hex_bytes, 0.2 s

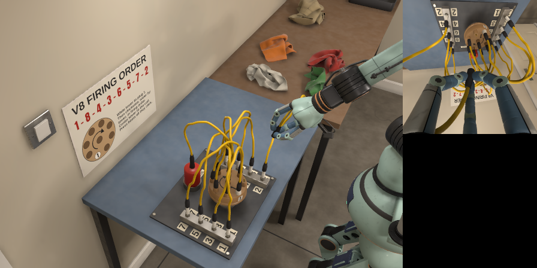R 232 747 808, -59 79 17, -72 -42 -55, 9, tips 0 -13 146, 11 7 146, -10 6 145. Base. Camera 1904, 1 69 73, 100 -1 0

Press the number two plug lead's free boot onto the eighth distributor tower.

9BD86D9468448CE560DF4800800800800800800800800800800800800
